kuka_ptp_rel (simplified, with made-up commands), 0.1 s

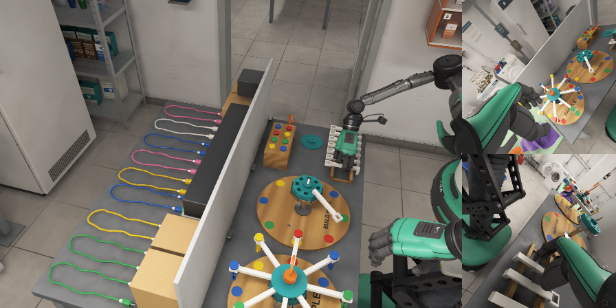R joints 109 89 -127 116 119 -56 -80, 336 -287 28, 2 0 -100, -1 100 0, 21, tips 15 29 124, 24 65 126, 6 65 126, -10 40 66, -22 39 59. L joints 106 103 -45 123 118 -100 10, 267 355 417, 0 0 -100, -94 35 0, 46, tips 15 -16 125, 21 -77 126, 4 -77 125, -12 -78 122, -28 -80 109. Torso joints 291. Base. Camera 451 790 1023, 22 -70 -68, -96 -29 -1

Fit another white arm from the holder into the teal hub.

R: GRIP(10.6)
R: SET_thumb({thumb_x 0.0, thumb_y 1.3, thumb_z 0.0})
R: SET_index({index_x 0.0, index_y -1.4, index_z 0.0})
R: SET_middle({middle_x 0.0, middle_y -1.4, middle_z 0.0})
L: GRIP(46.2)
